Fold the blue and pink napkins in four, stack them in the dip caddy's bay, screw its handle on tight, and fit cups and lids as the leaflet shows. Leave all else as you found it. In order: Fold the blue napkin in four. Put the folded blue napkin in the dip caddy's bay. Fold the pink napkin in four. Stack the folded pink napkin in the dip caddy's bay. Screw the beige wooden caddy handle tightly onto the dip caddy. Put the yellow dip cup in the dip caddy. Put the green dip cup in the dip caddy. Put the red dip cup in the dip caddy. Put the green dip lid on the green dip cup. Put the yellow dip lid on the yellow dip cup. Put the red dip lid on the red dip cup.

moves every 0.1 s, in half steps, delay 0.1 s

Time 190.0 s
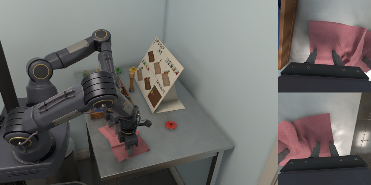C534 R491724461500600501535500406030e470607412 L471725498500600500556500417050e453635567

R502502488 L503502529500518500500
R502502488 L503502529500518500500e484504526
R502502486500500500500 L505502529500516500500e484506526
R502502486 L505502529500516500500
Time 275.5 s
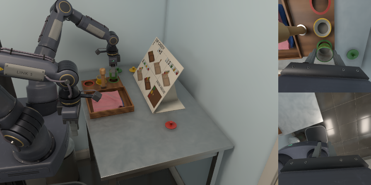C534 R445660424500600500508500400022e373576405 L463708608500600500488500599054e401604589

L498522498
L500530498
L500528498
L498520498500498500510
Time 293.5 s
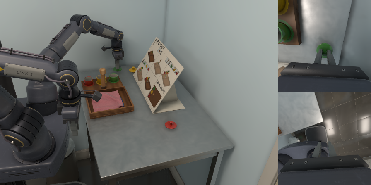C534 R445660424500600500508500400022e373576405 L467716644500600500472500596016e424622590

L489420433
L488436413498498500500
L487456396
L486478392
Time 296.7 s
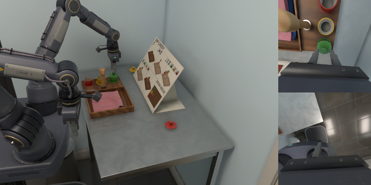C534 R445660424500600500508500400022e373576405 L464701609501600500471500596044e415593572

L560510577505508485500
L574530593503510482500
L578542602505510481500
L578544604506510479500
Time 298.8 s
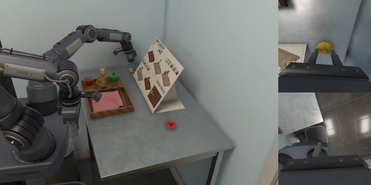C534 R445660424500600500508500400022e373576405 L495720649526596504485500599044e430637592

hold
L498498498500500500460
L498498498500500500460
L498498498500500500460
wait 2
L498496500500500500471
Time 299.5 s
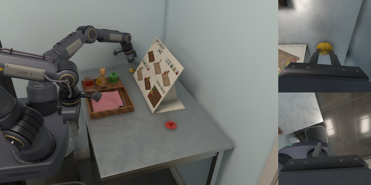C534 R445660424500600500508500400022e373576405 L495721649526596504485500599029e430637592

hold
hold
L499494496
L491486490500502500500
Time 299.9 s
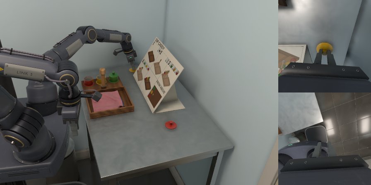C534 R445660424500600500508500400022e373576405 L495721649526596504485500599016e430637592

L481472481500504500500
L465454468500508500500
L451438453500510500500
L435428438500514500500
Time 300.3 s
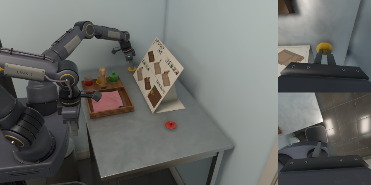C534 R445660424500600500508500400022e373576405 L491716646526596503488500599016e426628591

L421424426500518500500
L416430421500522500500
L412436418500524500500
L411442416498526502500
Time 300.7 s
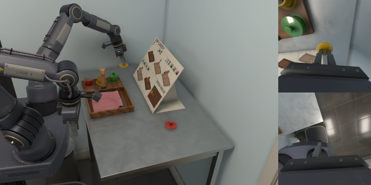C534 R445660424500600500508500400022e373576405 L477702632527596501499499600016e412605585

L411450416498526502500
L414470419498524502500
L418494423498522500500
L428522431498518500500
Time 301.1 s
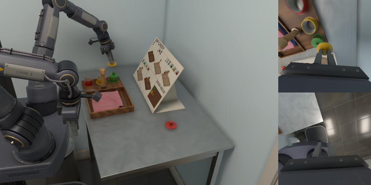C534 R445660424500600500508500400022e373576405 L459692615526596496517499599016e397589575

L440538445500514500500
L456540460500512502500
L472530475
L488516486500504500500
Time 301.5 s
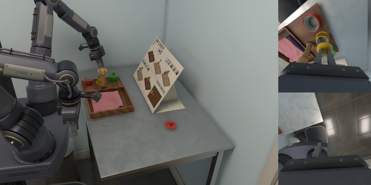C534 R445660424500600500508500400022e373576405 L446698604526596493528500596016e391585571

hold
L498498498500500500500
hold
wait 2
L500504500
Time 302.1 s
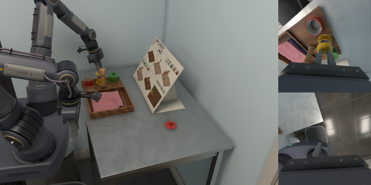C534 R445660424500600500508500400022e373576405 L445701602525596492529500596016e391586572

L500512500
L500522500
L498526500
L498524500
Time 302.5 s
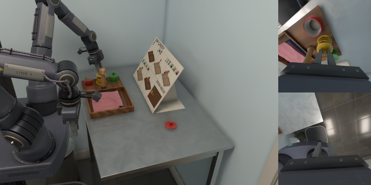C534 R445660424500600500508500400022e373576405 L445704602525596492529500596016e392587574

L498518500500500500518
L500510498
hold
hold
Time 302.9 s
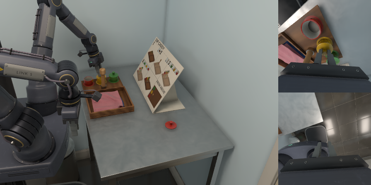C534 R445660424500600500508500400022e373576405 L445707602525596492529500596016e393589576

hold
hold
hold
hold
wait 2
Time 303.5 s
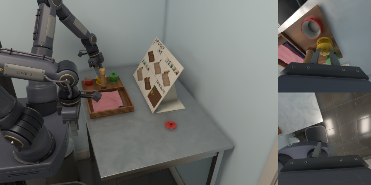C534 R445660424500600500508500400022e373576405 L445708602525596492529500596034e393589576

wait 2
L498484500
L498468498
L498442498
L498422498
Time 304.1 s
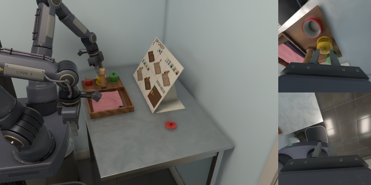C534 R445660424500600500508500400022e373576405 L445705602525596492529500596034e392588574

L500404498502502500500
L505398493502502500510
L518412477
L536432457500498502500
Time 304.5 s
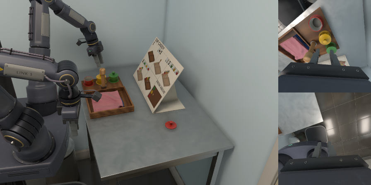C534 R445660424500600500508500400022e373576405 L445687602525597493530499595034e387580564

L560458435
L577478416500498502500
L587498403500498502500
L595508396502498502500
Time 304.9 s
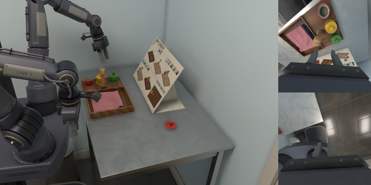C534 R445660424500600500508500400022e373576405 L456677590524597493529500596044e386578559

L592520398
L595528394500500502500
L592532398
L594532398
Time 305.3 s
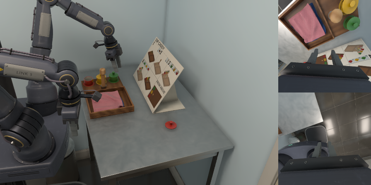C534 R445660424500600500508500400022e373576405 L476680569522597494528499596044e398581563

L592532398500498500500
L592532398e604536485
L593532396e608542476
L590532400500500502500
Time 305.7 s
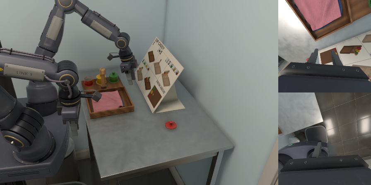C534 R445660424500600500508500400022e373576405 L496688548521598494528500596044e419588562

L593532396
L594534398
L591534406502498500500
L590538414
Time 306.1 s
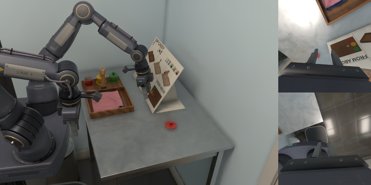C534 R445660424500600500508500400022e373576405 L515695527520598494528500596044e440598553

L590546426
L590552438
L574550456
L559548465
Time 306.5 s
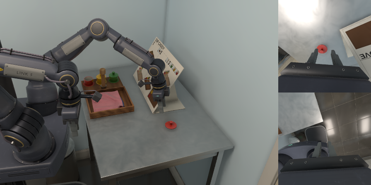C534 R445660424500600500508500400022e373576405 L534704511519598495527499596044e456613539

L536538482
L517524493
L506510499
hold
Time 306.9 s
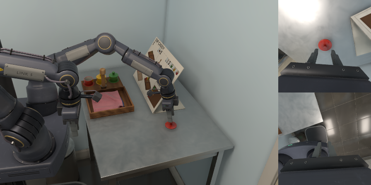C534 R445660424500600500508500400022e373576405 L543712506519598495527499596044e463625533

hold
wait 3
L498498502
L497498504
hold
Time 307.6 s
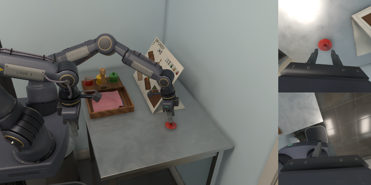C534 R445660424500600500508500400022e373576405 L543713506519598495527499596044e463625533

hold
hold
L498506500
L498516500
